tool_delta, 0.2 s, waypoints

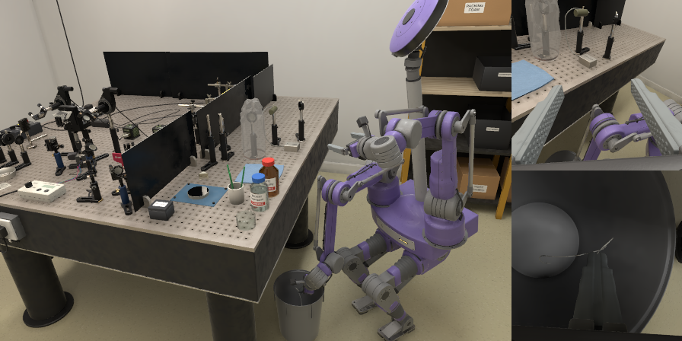R 133 1328 1368, -24 81 54, 11 -53 84, 0. L 258 498 1182, -30 23 93, 90 -26 36, 80. Camera 1576, -3 45 89, 100 6 0

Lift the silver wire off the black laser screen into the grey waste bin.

R500500500500500500525 L500500500
